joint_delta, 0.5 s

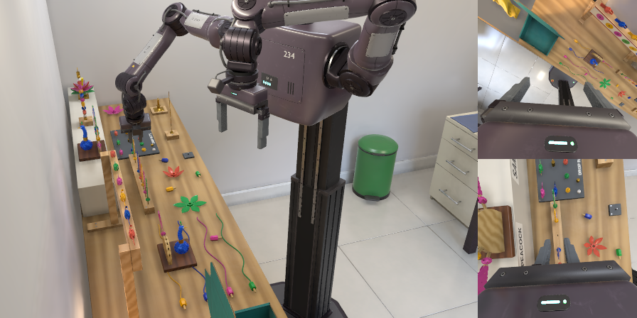R joints 70 98 -111 95 -60 -23 -152, 212 -633 175, -19 -37 -91, -88 48 -1, 26. L joints 149 27 -127 104 -75 48 156, 452 145 559, 0 0 -100, 0 -100 0, 110. Torso joints 924. Base. Camera 1202 837 1083, -63 -59 -50, -68 73 0

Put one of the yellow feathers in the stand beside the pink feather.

R410410433341646540474500 L500501499500500500499500 B500500500
